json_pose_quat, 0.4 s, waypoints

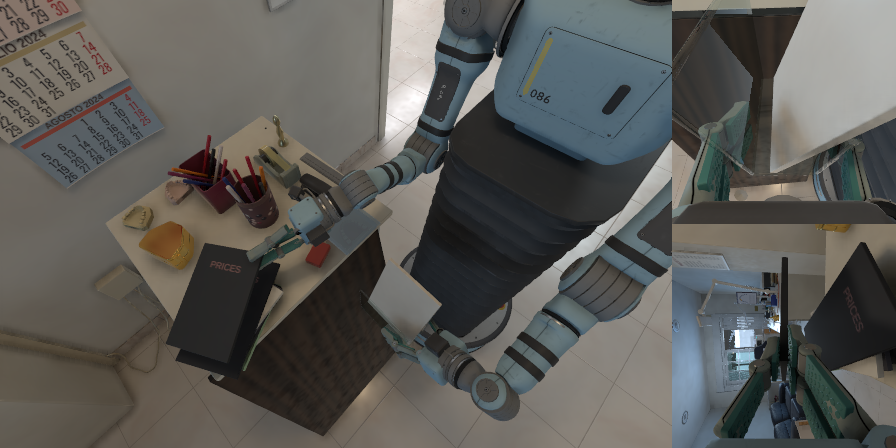R 576 -268 1109, 94 -26 -20, -20 2 -98, 7. L 439 -1 907, -7 -82 -56, -100 8 1, 70. Camera 624 60 1661, -31 -41 -86, -71 70 -8
{"right": {"position": [0.576, -0.268, 1.109], "rotation": [0.373, -0.479, 0.608, -0.512], "gripper": 0.007}, "left": {"position": [0.439, -0.001, 0.907], "rotation": [0.346, 0.600, -0.648, 0.316], "gripper": 0.070}}

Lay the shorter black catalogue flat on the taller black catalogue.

{"right": {"position": [0.570, -0.269, 1.047], "rotation": [0.362, -0.491, 0.577, -0.544], "gripper": 0.000}, "left": {"position": [0.439, 0.000, 0.908], "rotation": [0.347, 0.600, -0.647, 0.317], "gripper": 0.060}}
